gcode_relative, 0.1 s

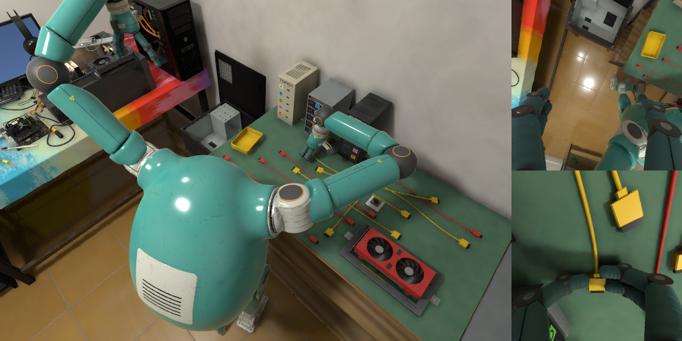R 506 -183 800, 7 11 -99, -87 49 0, 15, tips 0 -18 128, 12 11 128, -12 17 131. L 329 389 1221, 0 0 -100, 0 -100 0, 126, tips 0 75 145, 12 -74 147, -12 -74 147. Base. Camera -296 -333 1722, 55 28 -79, 41 -91 -4

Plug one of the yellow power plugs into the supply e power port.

T1 G91 G1 X0.0 Y0.0 Z4.1 A0.0 B0.0 C0.0 S0.4
